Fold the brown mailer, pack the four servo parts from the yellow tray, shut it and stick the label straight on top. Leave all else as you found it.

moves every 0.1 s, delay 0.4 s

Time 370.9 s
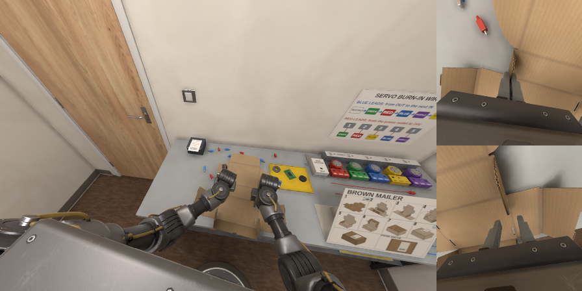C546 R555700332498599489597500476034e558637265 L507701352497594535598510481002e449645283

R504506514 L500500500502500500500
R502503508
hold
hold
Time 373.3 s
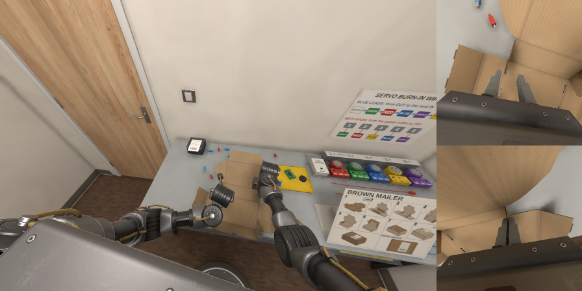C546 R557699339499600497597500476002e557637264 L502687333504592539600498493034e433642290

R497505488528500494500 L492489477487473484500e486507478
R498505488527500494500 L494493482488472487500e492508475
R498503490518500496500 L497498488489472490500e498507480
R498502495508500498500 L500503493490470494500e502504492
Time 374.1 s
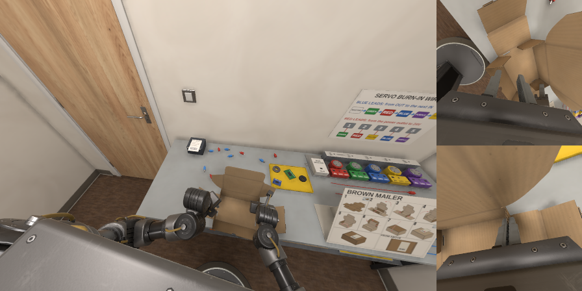C546 R555700331515580558597500476002e558651225 L495676314523595520567469568034e421645282

L504513502498478505500
L502504501499491502500
L500500500
hold
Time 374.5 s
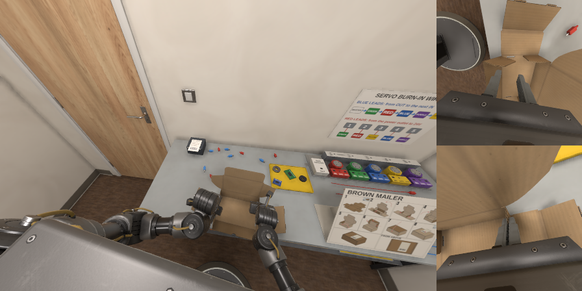C546 R555700330515580558597500476002e558650224 L497684314508598520530479593034e426642290

L500502499
L499514498497501501500
L497526496494501502500
L498521500495500501500
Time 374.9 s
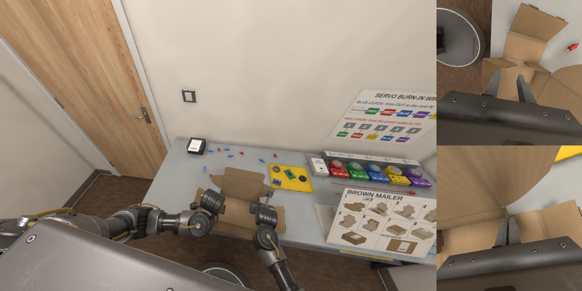C546 R555700331515580558597500476002e558650224 L497685315504598519523480595034e427641291

L500508507498500500500
L503500514
L504500518499500501500
L504502520496500501500
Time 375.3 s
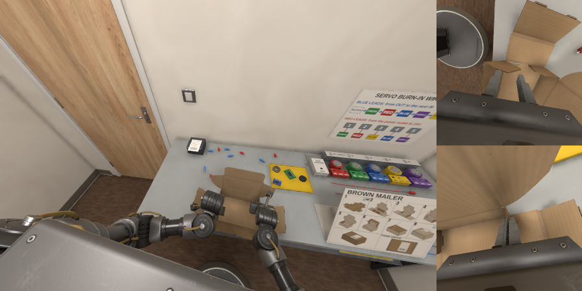C546 R555700331515580558597500476002e558650224 L496692314503599514524486596034e431645282

L504504520493500502500
L504506518492500502500
L504508517493500502500
L504508515495500501500
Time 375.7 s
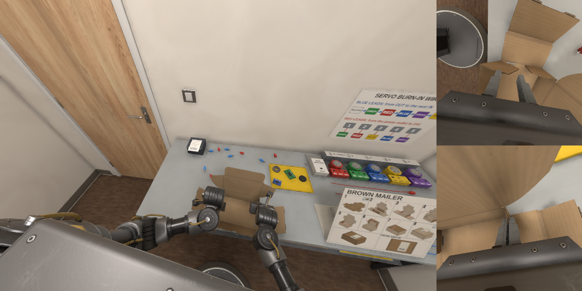C546 R555701331515580558597500476002e558650225 L498692320502599512524488596034e435646282

L503508513
L502508512
L502509511
L503509507
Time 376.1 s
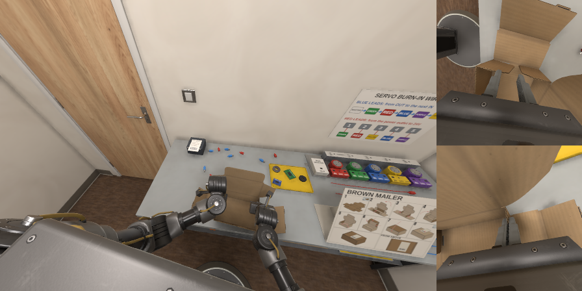C546 R555701331515580558597500476002e558650225 L499694327500600500524500597034e445645283

R500500501501500500528 L504508502
hold
hold
hold
